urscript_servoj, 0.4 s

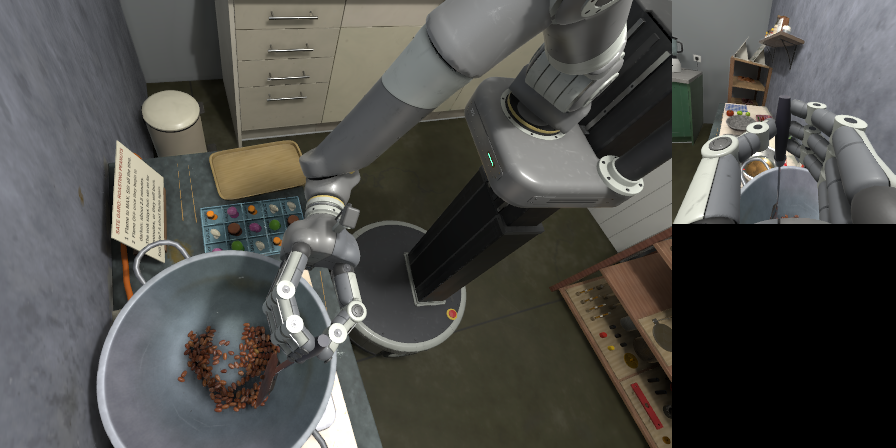R joints -33 47 -17 117 -19 -111 135, 551 413 474, 19 98 1, 96 -19 20, 10, tips 0 -19 176, 30 14 177, 0 14 177, -30 13 177. Torso joints 955. Base. Camera 615 505 950, -21 -47 -86, -98 11 18
servoj([-0.5745, 0.8196, -0.2955, 2.0443, -0.3376, -1.9406, 2.3646])
rq_move(239)
set_thumb([0.000, -0.019, 0.176])
set_index([0.030, 0.014, 0.177])
set_middle([0.000, 0.014, 0.177])
set_ring([-0.030, 0.013, 0.177])
set_torso([0.955])
set_base([0.000, 0.000, 0.0000])

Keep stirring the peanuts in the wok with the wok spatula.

servoj([-0.4655, 0.8785, -0.1351, 2.0376, -0.2246, -2.1193, 2.3991])
rq_move(255)
set_thumb([0.000, 0.009, 0.163])
set_index([0.030, -0.001, 0.171])
set_middle([0.000, -0.003, 0.170])
set_ring([-0.030, 0.000, 0.172])
